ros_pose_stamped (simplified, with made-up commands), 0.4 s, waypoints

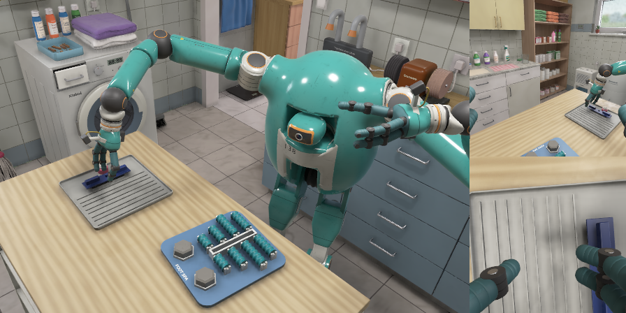R 497 -512 100, 25 -9 -96, -38 -93 -1, 51, tips 0 -34 145, 12 34 146, -12 33 147. L 444 175 453, 46 -88 -7, -89 -46 -3, 126, tips 0 75 145, 12 -74 147, -12 -74 147. Base. Camera 1205 297 855, -73 -38 -56, -47 88 3
right_pose: {position: {x: 0.4966, y: -0.5121, z: 0.0996}, orientation: {x: 0.973, y: -0.190, z: 0.131, w: 0.023}}
right_gripper: {position: 0.0509}
right_thumb: {thumb_x: 0.0000, thumb_y: -0.0344, thumb_z: 0.1452}
right_index: {index_x: 0.0115, index_y: 0.0337, index_z: 0.1465}
right_middle: {middle_x: -0.0115, middle_y: 0.0334, middle_z: 0.1466}
left_pose: {position: {x: 0.4435, y: 0.1752, z: 0.4534}, orientation: {x: 0.618, y: -0.389, z: 0.590, w: 0.344}}
left_gripper: {position: 0.1261}
left_thumb: {thumb_x: 0.0000, thumb_y: 0.0752, thumb_z: 0.1454}
left_index: {index_x: 0.0115, index_y: -0.0741, index_z: 0.1465}
left_middle: {middle_x: -0.0115, middle_y: -0.0741, middle_z: 0.1465}
base: {forward: 0.0000, left: 0.0000, turn_left: 0.000}

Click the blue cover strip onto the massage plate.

right_pose: {position: {x: 0.4785, y: -0.5862, z: 0.0767}, orientation: {x: 0.975, y: -0.179, z: 0.126, w: 0.023}}
right_gripper: {position: 0.0514}
right_thumb: {thumb_x: 0.0000, thumb_y: -0.0347, thumb_z: 0.1452}
right_index: {index_x: 0.0115, index_y: 0.0340, index_z: 0.1465}
right_middle: {middle_x: -0.0115, middle_y: 0.0337, middle_z: 0.1467}
left_pose: {position: {x: 0.4435, y: 0.1754, z: 0.4533}, orientation: {x: 0.618, y: -0.389, z: 0.590, w: 0.344}}
base: {forward: 0.0000, left: -0.0002, turn_left: 0.000}
